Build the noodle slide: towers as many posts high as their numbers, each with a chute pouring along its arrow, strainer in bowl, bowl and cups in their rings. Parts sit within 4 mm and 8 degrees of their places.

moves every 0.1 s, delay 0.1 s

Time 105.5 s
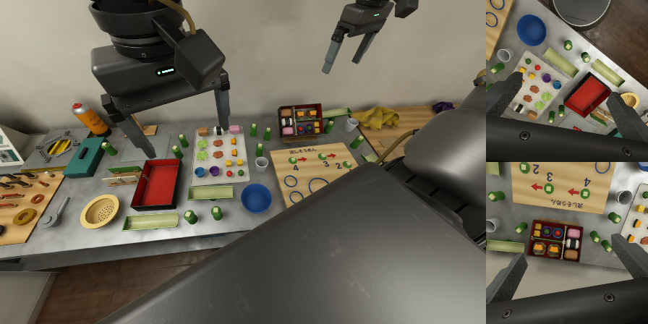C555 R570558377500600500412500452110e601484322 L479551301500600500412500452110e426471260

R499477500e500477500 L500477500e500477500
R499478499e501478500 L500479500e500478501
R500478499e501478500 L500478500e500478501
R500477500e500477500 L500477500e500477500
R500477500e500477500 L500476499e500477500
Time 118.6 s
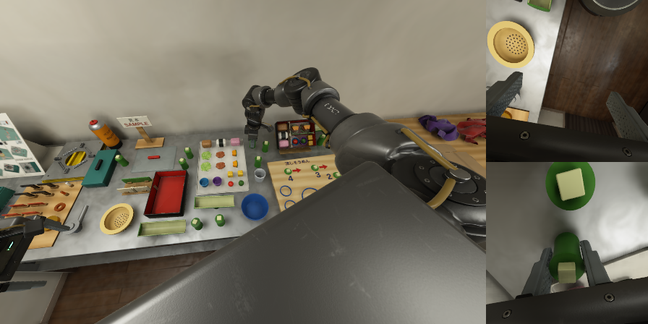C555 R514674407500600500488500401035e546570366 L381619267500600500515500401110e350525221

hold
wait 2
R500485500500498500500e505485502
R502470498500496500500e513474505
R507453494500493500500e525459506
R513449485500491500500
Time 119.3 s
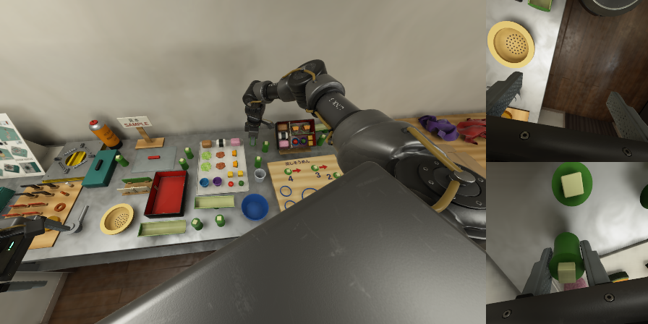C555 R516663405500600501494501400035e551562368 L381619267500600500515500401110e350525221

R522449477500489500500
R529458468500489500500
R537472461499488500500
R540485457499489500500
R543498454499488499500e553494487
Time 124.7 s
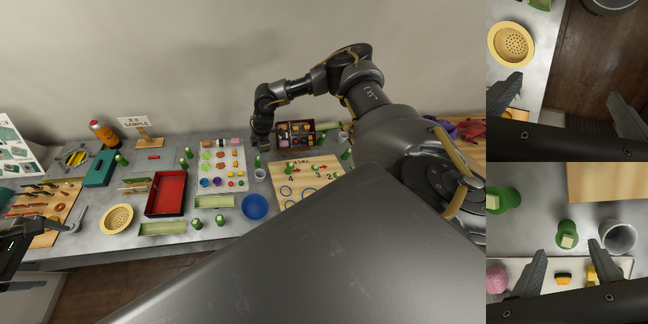C555 R519657375501600500530499405054e570556367 L381619267500600500515500401110e350525221

hold
hold
R500512500
R501525500
R501536499
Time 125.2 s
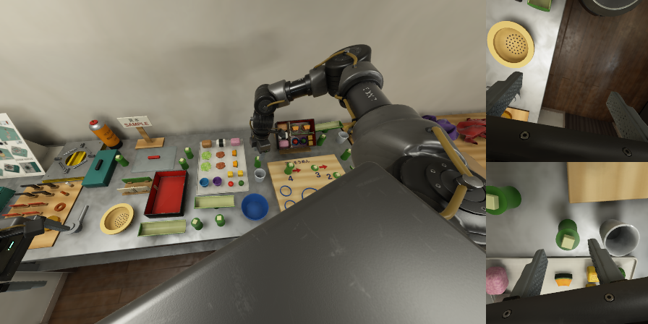C555 R519661375500600500530500405054e570559367 L381619267500600500515500401110e350525221

R501537499
R501531499e492517499
R500523500
R500512500
hold
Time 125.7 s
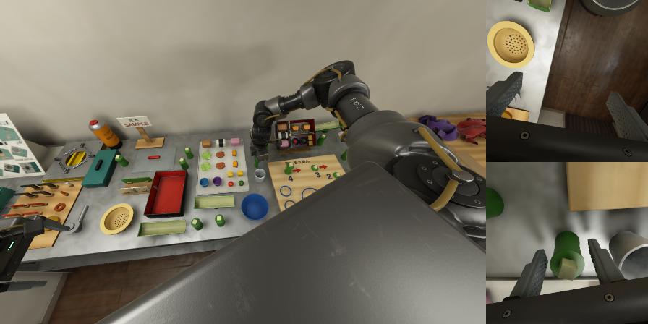C555 R520674374501600500530500405054e566567366 L381619267500600500515500401110e350525221

hold
R500499500500500500470
hold
hold
R500500500
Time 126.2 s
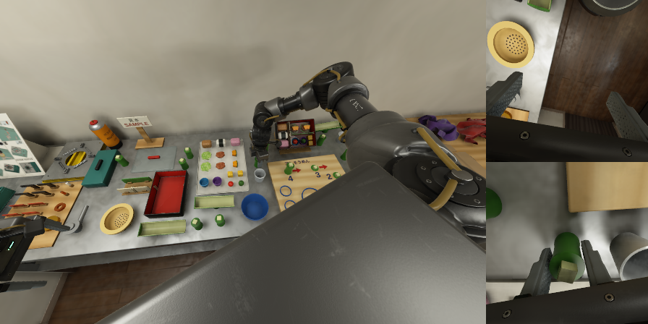C555 R520674374501600500530500405035e566567366 L381619267500600500515500401110e350525221

hold
hold
R501487500500499500500
R503472499500497500500
R510456499501495501500
R520450496500493500500
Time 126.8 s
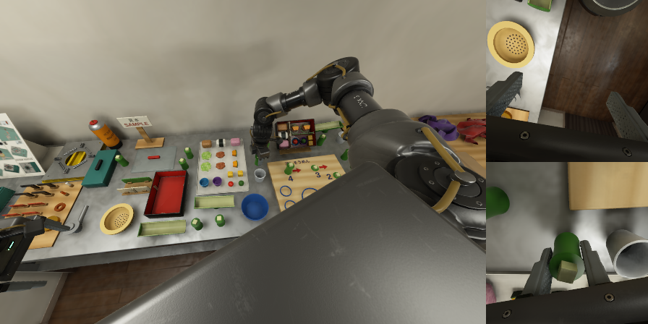C555 R521666374500600500534500406035e570561366 L381619267500600500515500401110e350525221

R532451495500492500500
R542459493499492499500
R551472493499493499500e551479484
R557482492500492500500e555485478
R560492492500492500500
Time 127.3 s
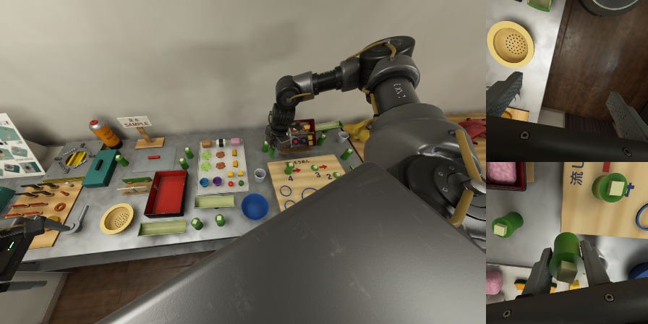C555 R541648371500600501545500411035e593549360 L381619267500600500515500401110e350525221

R561499491500492500500
R559506491500492499500
R559511491500492499500
R557515492500492499500
R555517492500493500500
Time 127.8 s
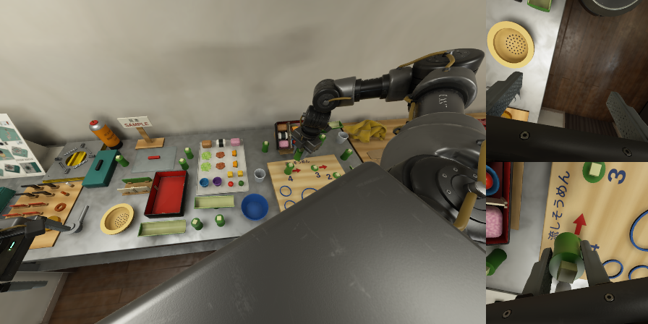C555 R570651367500600500557500418035e617552345 L381619267500600500515500401110e350526221

R545516493500494500500
R533513495500496500500
R517507498
hold
hold
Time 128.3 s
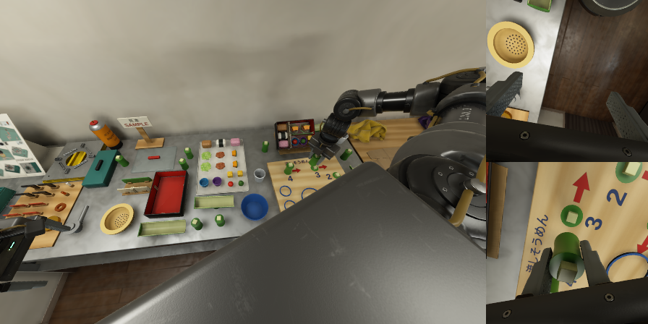C555 R584656365500600500562500422035e626554336 L381619267500600500515500401110e349526221

hold
R500500500500499500500
hold
hold
hold
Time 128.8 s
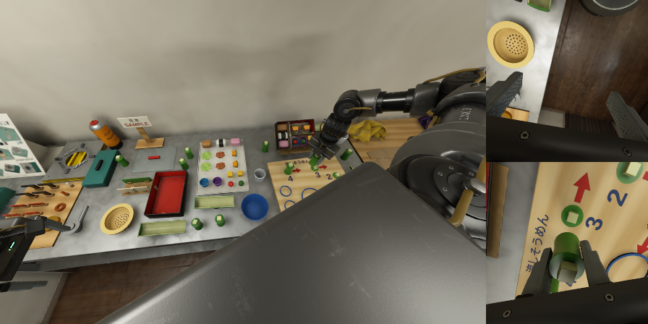C555 R584656365500600500563500422035e626554336 L381619267500600500515500401110e349526221

R509504501
R517509502
R521514502500501500500
R516516502
R509517501
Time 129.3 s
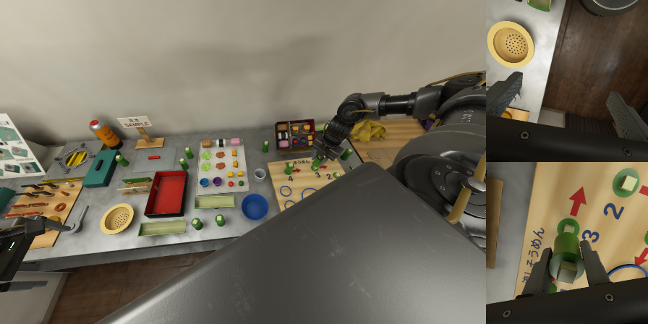C555 R590661366500600500562500422035e627555334 L381619267500600500515500401110e349526221

R503516500
R500514500
R499512500e498507501
R500511500e498507502
R501509499
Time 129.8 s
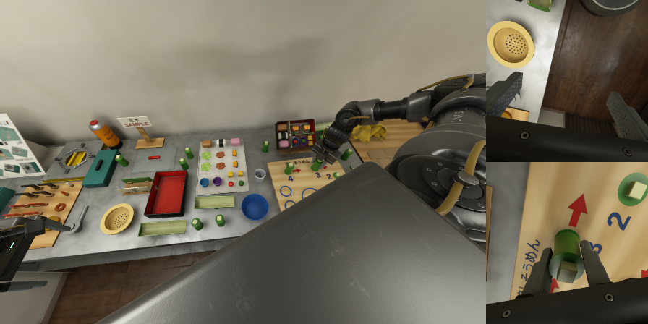C555 R591668366500600500562500422035e626558335 L381619267500600500515500401110e350525221

R501505500
R500502500
hold
hold
hold
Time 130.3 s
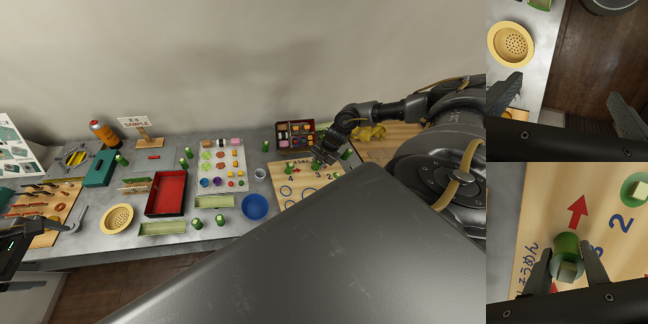C555 R591669366500600500562500422035e625558336 L381619267500600500515500401110e350525221

R500501500500500500519
hold
hold
hold
R500500500
hold
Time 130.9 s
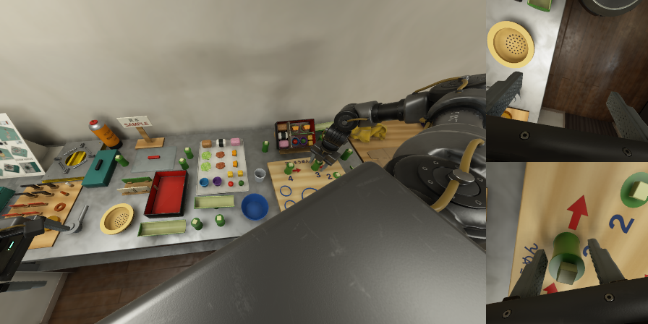C555 R591669366501600500562500422054e625558336 L381619267500600500515500401110e350525221

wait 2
R500487500
R499474500500501500500
R491461499501505500500
R482456498500510500500
R468460500500514500500
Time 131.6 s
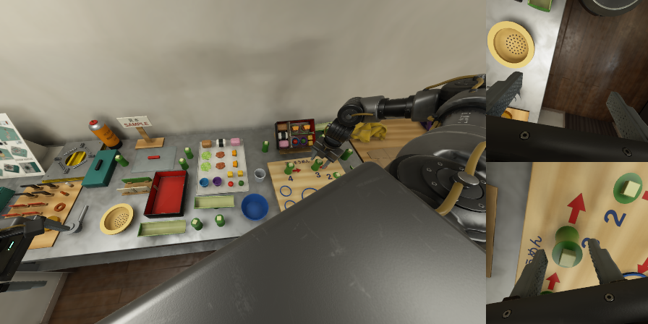C555 R589659365500600501559501419054e628555333 L381619267500600500515500401110e349525221

R457468504499516500500
R448479510499517500500
R446487516499517500500
R447495521500516500500e456495540
R449500524500516500500
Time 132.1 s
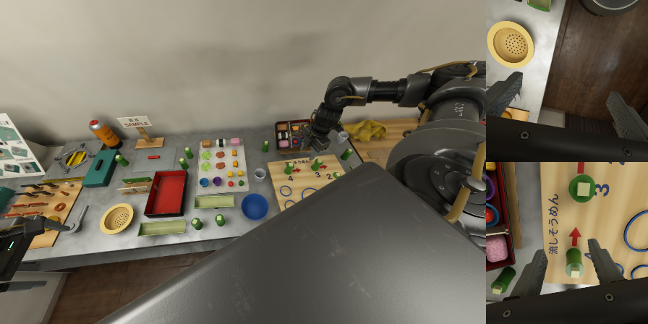C555 R568647370500600500536500407054e615553347 L381619267500600500515500401110e350525221

R452505529500516500500
R454508532500516500500
R457512535500516501500
R459514537500516501500
R462516538500516501500
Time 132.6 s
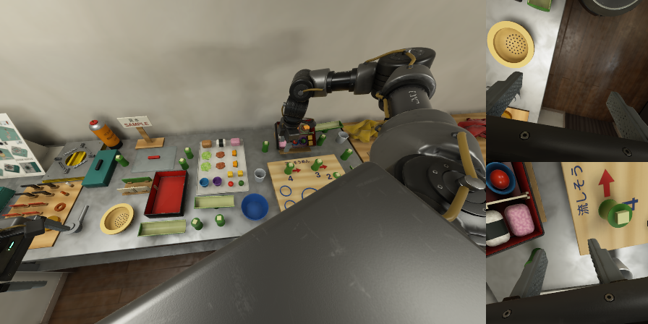C555 R545650385500600500510500400054e591555361 L381619267500600500515500401110e350525221

R465516537501515500500e451509516
R472513531501512500500
R481510523501509500500
R491506512
R497502505
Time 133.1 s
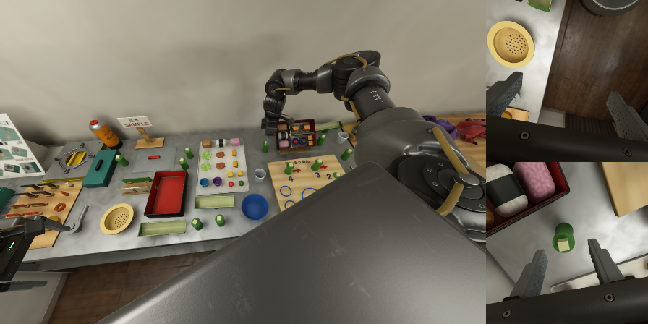C555 R532657400500600500488500401054e574560366 L381619267500600500515500401110e350525221

hold
hold
hold
R500512500
R501524499
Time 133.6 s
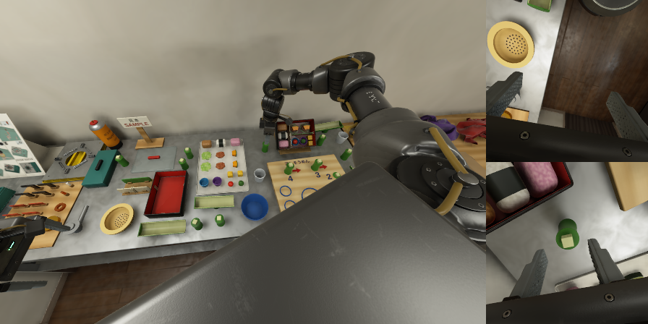C555 R531658400500600501488501401054e573560366 L381619267500600500515500401110e350525221

R501536498
R501537500
R500532500
R500522500
R500511499
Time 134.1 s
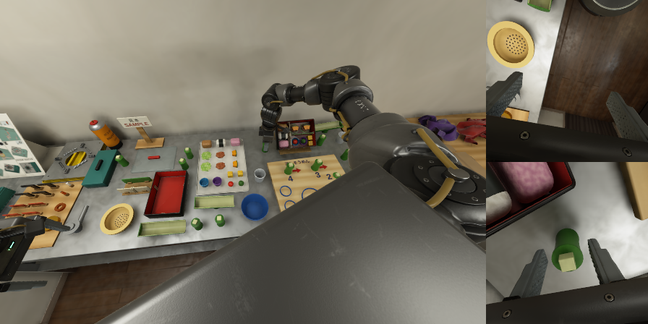C555 R531673400500600500489500401054e569570365 L381619267500600500515500401110e350525221

R500504499
hold
R500500500500500500470
hold
hold
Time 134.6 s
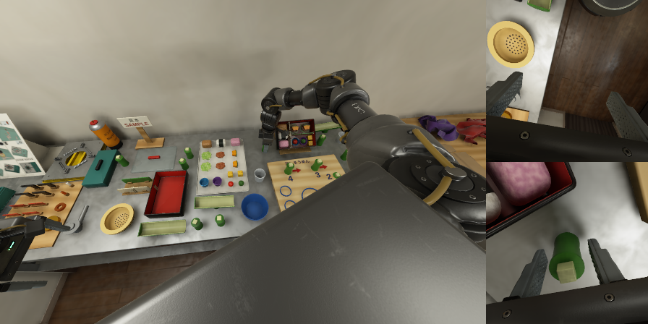C555 R531674400500600500489500401053e569571365 L381619267500600500515500401110e350525221

hold
hold
hold
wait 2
R500485500
R501469499500499500500
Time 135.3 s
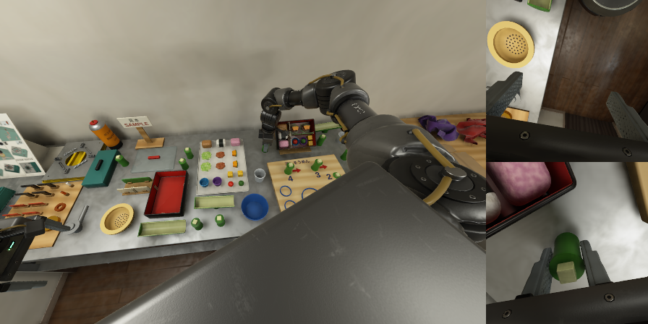C555 R532673399500600500489500401035e569570365 L381619267500600500515500401110e350525221

R505452496500498500500e519468502
R512446489500496500500e528464499
R521449480500496500500
R530458471500496500500
R539472464499496500500
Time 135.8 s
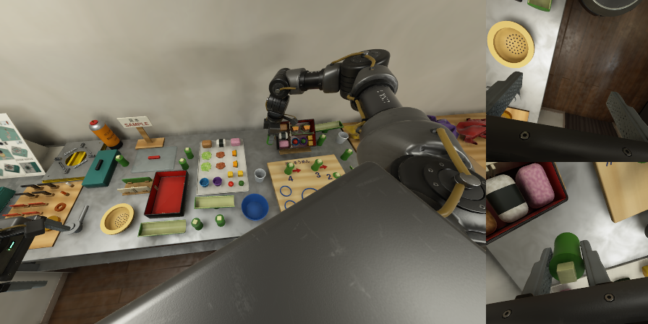C555 R539651393500600501494501400035e585556363 L381619267500600500515500401110e350525221

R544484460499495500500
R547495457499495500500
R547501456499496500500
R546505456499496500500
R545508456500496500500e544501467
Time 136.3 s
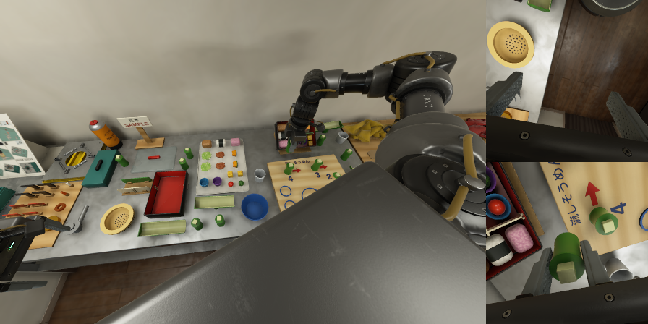C555 R560647373500600501501501400035e610554350 L381619267500600500515500401110e350525221

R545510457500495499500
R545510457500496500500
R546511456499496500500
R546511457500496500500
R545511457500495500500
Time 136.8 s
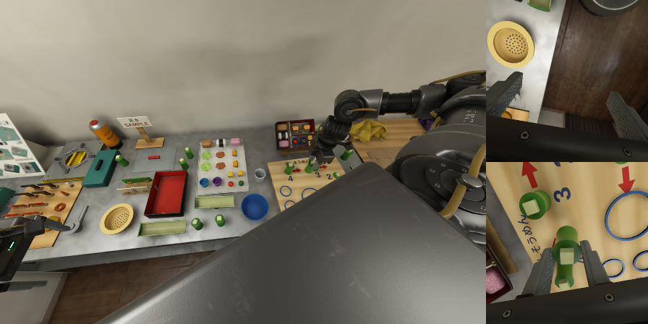C555 R582652352500600501509501400024e631555330 L381619267500600500515500401110e350525221

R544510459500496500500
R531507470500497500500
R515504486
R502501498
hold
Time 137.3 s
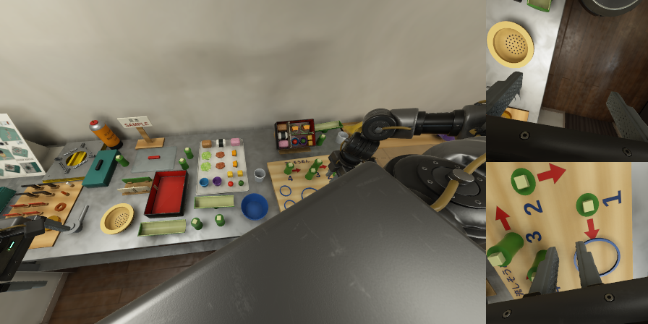C555 R594655340500600501513501401024e639554315 L381619267500600500515500401110e349525221

R499500501500500500530
R494498506500499500500
R487496512500497500500
R477493523499494500500
R470492529499493500500
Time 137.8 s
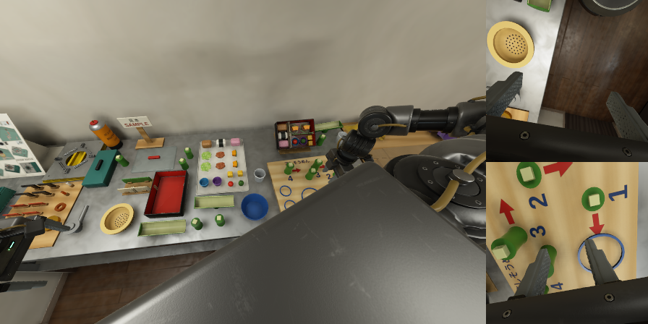C555 R589654345500600501517501401054e636555321 L381619267500600500515500401110e349525222

R471493528499493499500
R478495521500495499500
R488496511500497500500
hold
R500499500
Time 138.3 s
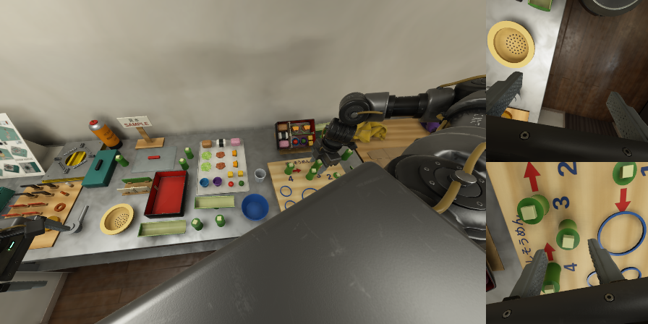C555 R581651353500600500524500403054e630555331 L381619267500600500515500401110e350525221

hold
hold
hold
R500512500
R500524499
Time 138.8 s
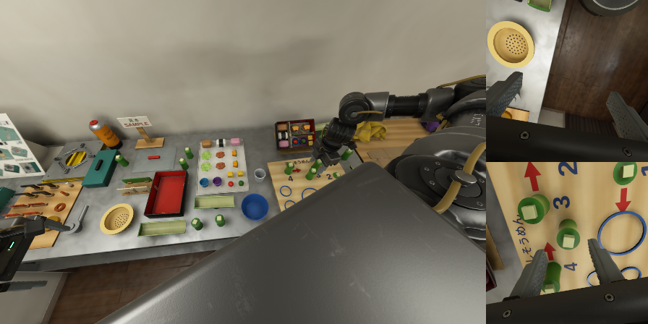C555 R581654353500600500524500403054e630556331 L381619267500600500515500401110e350525221

R501535498
R500537499
R500532500
R500523500
R500511500
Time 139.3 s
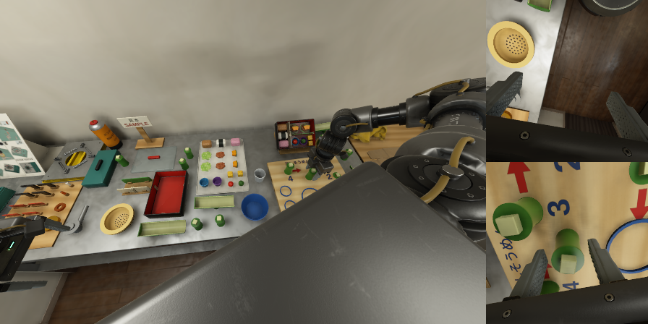C555 R581668353500600500524500403054e625560336 L381619267500600500515500401110e350525221

R500504499
hold
R500500500500500500470
hold
hold
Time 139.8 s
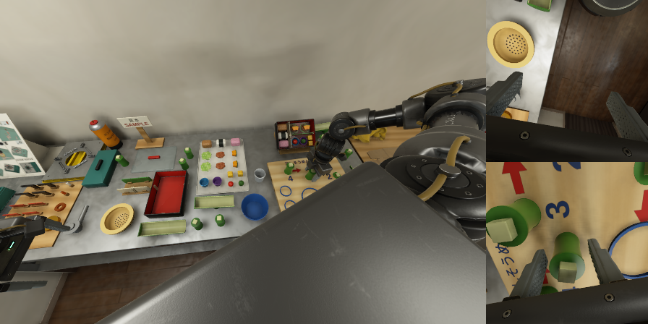C555 R581669353500600500524500403049e625561336 L381619267500600500515500401110e350525221

hold
hold
hold
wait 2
R502489498500498500500
R505478495500496500500
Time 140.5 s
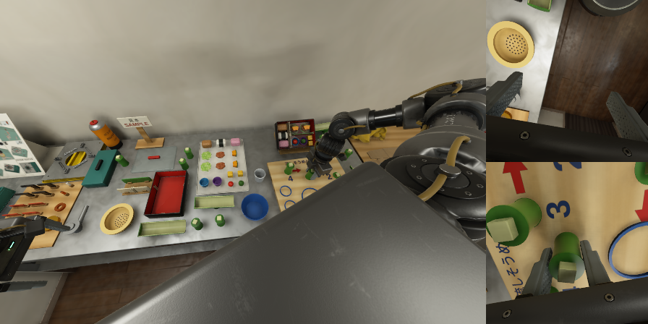C555 R581668353500600500525500403035e625560336 L381619267500600500515500401110e350525221

R515472484500492500500
R526475474500488500500
R534481466500486500500
R535486465500486500500
R529491470500489500500e522493459 Le500499500
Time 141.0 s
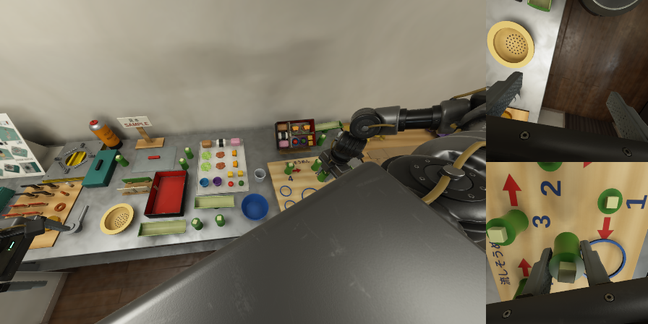C555 R592657341500600500542500409035e638554319 L381619267500600500515500401110e350525221

R521495479499492500500
R510498490500495500500
hold
hold
R500500500
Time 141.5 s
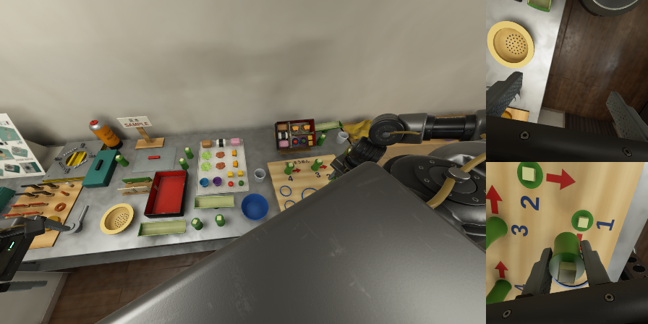C555 R598656336500600500549500413035e642553310 L381619267500600500515500401110e350525221

hold
R504502496
R511507491
R517512487500501500500
R517516487
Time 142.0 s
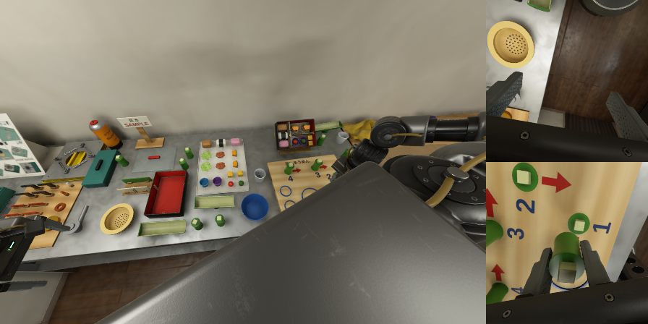C555 R602659332500600500549500413035e643552307 L381619267500600500515500401110e350525221

R512516491
R505517495
R501515499
R499513500
R500510500
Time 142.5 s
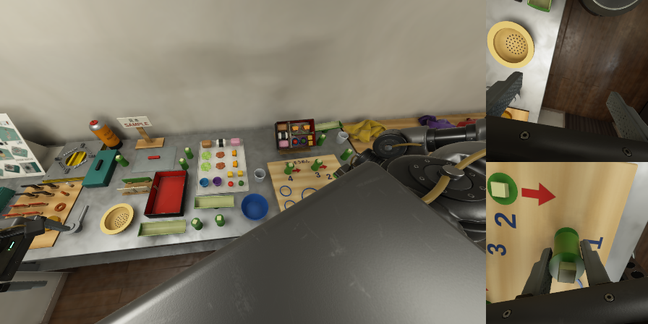C555 R604666330500600500549500413035e642553309 L381619267500600500515500401110e350525221

R500510500
R500508500
hold
hold
R500500500
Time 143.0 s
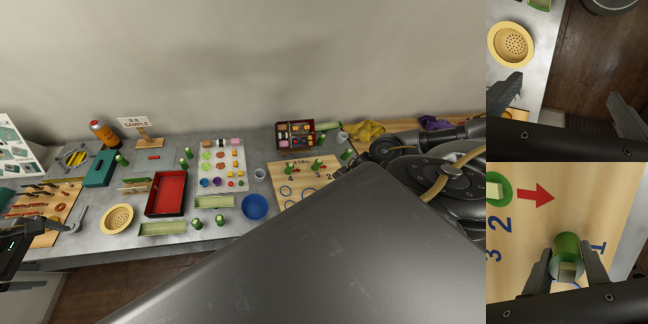C555 R604669330500600500549500413035e641554311 L381619267500600500515500401110e350525221

hold
R500500500500500500519
hold
hold
hold
hold
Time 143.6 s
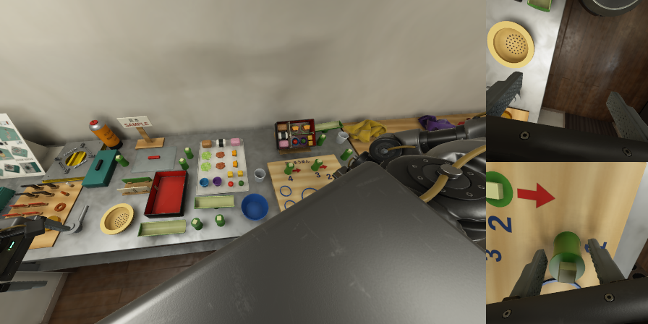C555 R604669331500600500549500413054e641554311 L381619267500600500515500401110e350525221

hold
R500487499
R498472500
R488459502500499500500
R476457504500498500500
R462464507500497500500
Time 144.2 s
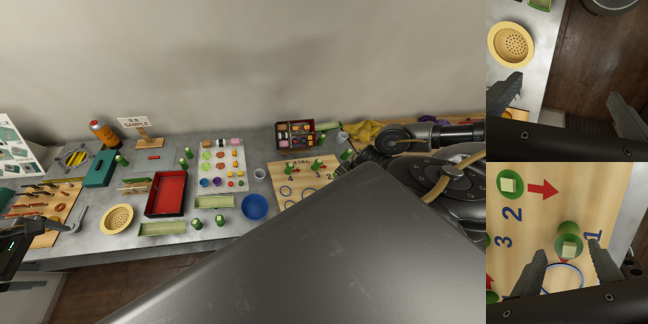C555 R600656331500600500550500413054e643551307 L381619267500600500515500401110e349525221

R450475509499497500500
R442486509499497500500
R440493508499497500500
R440497505500497500500
R439499503500497500500e444513566
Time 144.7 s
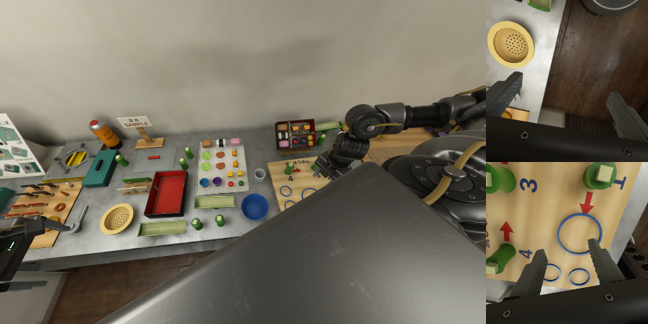C555 R571649335500600500554500416054e630557331 L381619267500600500515500401110e350525221

R438502501500497500500
R439503500e429503560
R439504497499498500500e423498554
R440504496500497500500e417497546
R440505494500497500500e417502536
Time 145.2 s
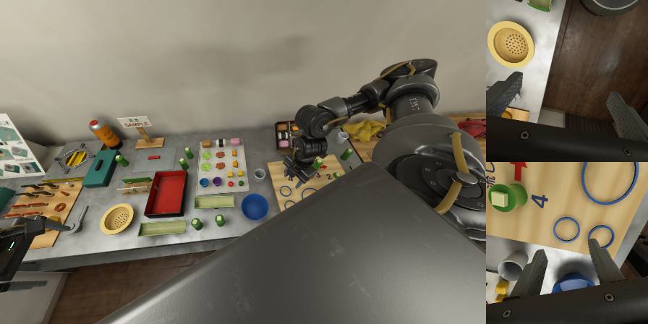C555 R542651334500600500558500419054e595558359 L381619267500600500515500401110e350525221

R441506491500497500500e417500528
R442506489500497500500e417498520
R442506487500497501500e420500511
R442507483500497501500
R443506480500497501500
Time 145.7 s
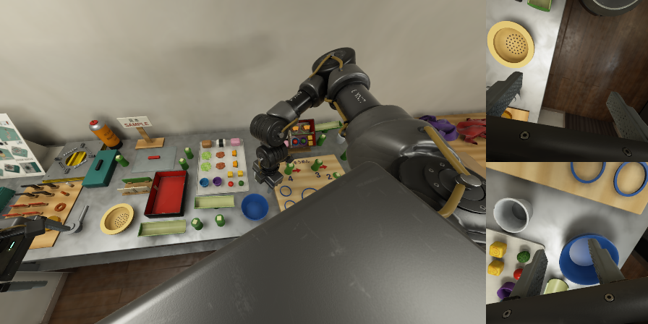C555 R514654329500600500562500421054e556559368 L381619267500600500515500401110e350525221

R445506476500497500500
R447505473500497500500
R448505469e429500484
R451505466500497500500e429493479
R455503462500497500500e434496475
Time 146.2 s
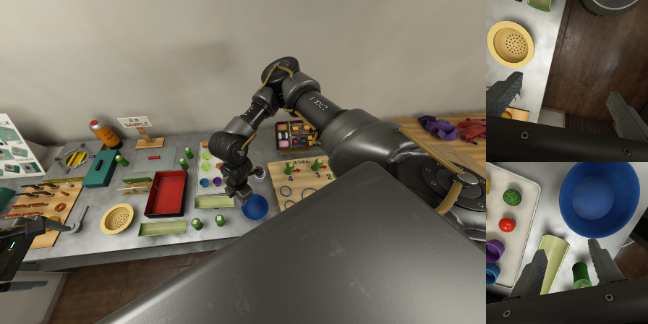C555 R491656316500600500565500424054e521561362 L381619267500600500515500401110e350525221

R459502460500497500500e443503473
R469501464e455504475
R478501473500498501500
R489500486
hold
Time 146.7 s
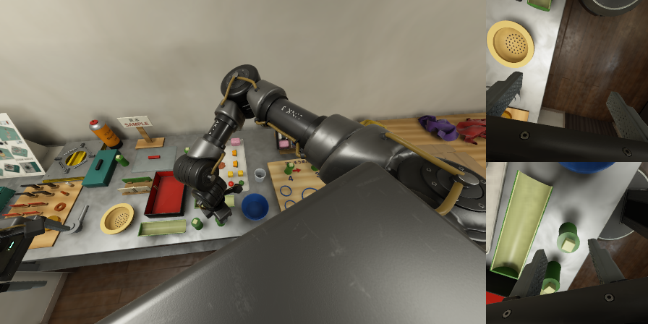C555 R477657302500600500568500426054e501562351 L381619267500600500515500401110e350525221

hold
R501500500
hold
R500506500
R500518501
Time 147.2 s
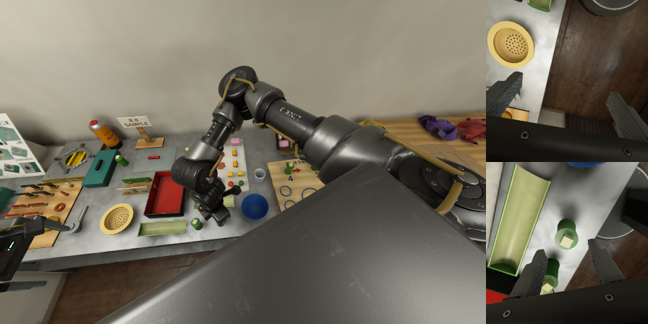C555 R477658302500600500568500426054e500563351 L381619267500600500515500401110e350525221

R501530501
R501536501
R501534500
R500527500
R501517500
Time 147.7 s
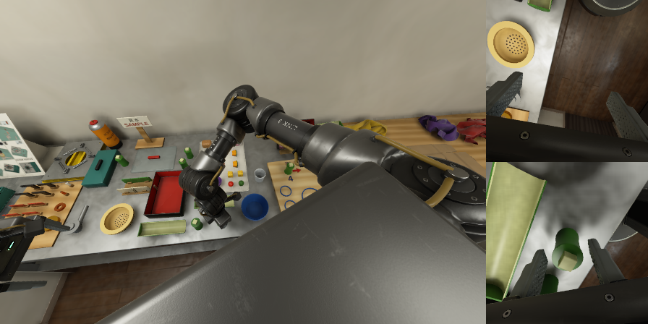C555 R477672302500600500568500426054e502575349 L381619267500600500515500401110e350525221

R500508500
hold
hold
R500500500500500500470
hold
hold
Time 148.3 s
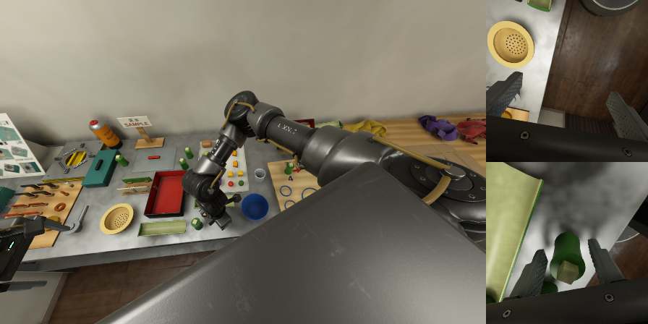C555 R477674302500600500568500426039e503577349 L381619267500600500515500401110e350525221

hold
hold
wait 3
R501485500
R503470502
R508455507e502460512
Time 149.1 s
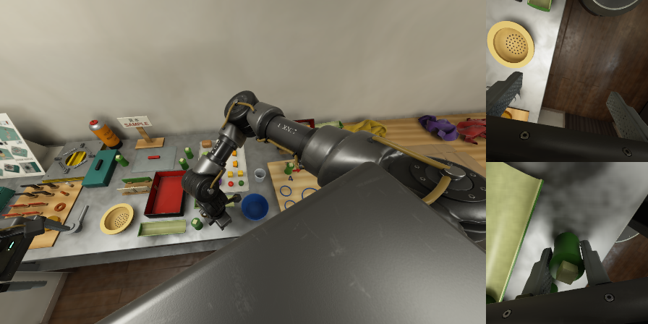C555 R477669302500600500568500426035e503573350 L381619267500600500515500401110e350525221

R517451514500499499500
R528454522
R539464529
R547478532500499500500
R553487534500498500500
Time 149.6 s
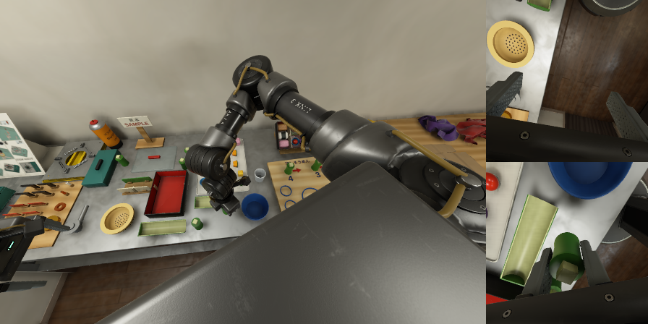C555 R489651311500600500568500427035e517556361 L381619267500600500515500401110e350525221

R555494532e569491524
R555498529e572494519
R556500527500499500500e577497512
R557502526
R558503526500499500500
